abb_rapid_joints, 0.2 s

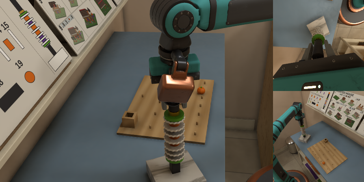R joints -33 -5 91 0 93 -73, 517 298 1091, 1 0 -100, -96 -29 -1, 38. Camera 423 1002 1564, 22 -83 -52, -97 -22 -7
MoveAbsJ [-33.3,-4.7,91.0,-0.3,93.1,-73.5], vmax, fine, tool0;
g_MoveTo 38.1;

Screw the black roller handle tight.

MoveAbsJ [-33.2,-4.5,90.9,-0.3,93.5,-109.0], vmax, fine, tool0;
